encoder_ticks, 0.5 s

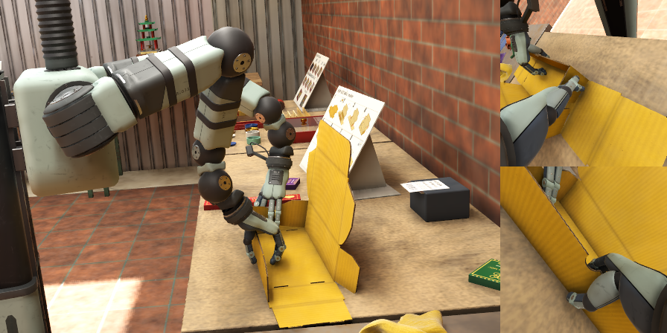R joints 112 -7 31 123 46 39 37, 409 -89 15, -2 1 -100, 100 -9 -2, 30, tips 12 16 104, 16 63 105, 3 56 105, -10 52 102. L joints 102 12 41 70 39 -44 -139, 502 135 32, 6 30 -95, 48 83 29, 16, tips 47 -87 63, 34 -99 98, 0 -132 81, -15 -122 82. Torso joints 741. Base. Camera 57 -1273 537, 26 93 -25, 95 -29 -7
3327,1963,2403,3451,2576,2487,2466,30,12,16,104,16,63,105,3,56,105,-10,52,102,3206,2190,2519,2849,2497,1544,462,16,47,-87,63,34,-99,98,0,-132,81,-15,-122,82,741,0,0,2048

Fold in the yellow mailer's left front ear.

3315,1969,2401,3434,2551,2460,2431,27,13,17,104,18,57,105,3,56,105,-10,51,102,3204,2196,2532,2869,2494,1569,481,30,47,-87,63,7,-130,64,7,-129,86,-15,-122,81,740,0,0,2048
